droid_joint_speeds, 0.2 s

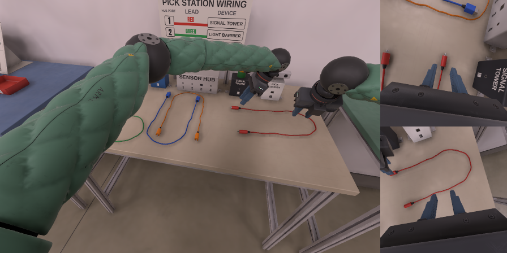R joints 105 85 -103 137 -113 83 -107, 587 -443 993, 41 -15 -90, -33 -94 0, 32. L joints 95 -16 -105 59 -90 100 -30, 793 -312 919, 10 42 -90, 97 -23 0, 33. Torso joints 619. Camera 144 -16 1383, 72 -6 -69, -9 -100 -1

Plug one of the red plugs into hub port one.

[0.00, 0.00, 0.00, 0.00, 0.00, 0.00, 0.00, 0.71, -0.05, 0.04, -0.04, 0.04, -0.03, -0.04, 0.03, 0.70, 0.000]
